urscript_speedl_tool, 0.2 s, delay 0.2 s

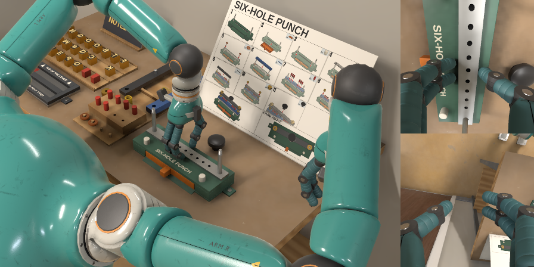R 230 696 665, 0 100 0, -86 0 51, 40, tips 0 -29 146, 12 28 146, -12 28 146. L -30 856 990, -2 100 -1, 70 2 72, 30, tips 0 24 145, 12 -23 147, -12 -23 147. Base. Camera 909, 0 64 77, 100 -1 0

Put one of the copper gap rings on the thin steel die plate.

speedl(in_tool([0.000, 0.000, 0.000, 0.00, 0.00, 0.00]), a=5) # right
rq_move(173) # right
set_thumb([0.000, 0.000, 0.000]) # right
set_index([0.000, 0.000, 0.000]) # right
set_middle([0.000, 0.000, 0.000]) # right
speedl(in_tool([0.139, -0.082, -0.063, 0.00, 0.00, 0.46]), a=5) # left
rq_move(192) # left
set_thumb([0.000, 0.000, 0.000]) # left
set_index([0.000, 0.000, 0.000]) # left
set_middle([0.000, 0.000, 0.000]) # left
set_base([0.000, 0.000, 0.00])
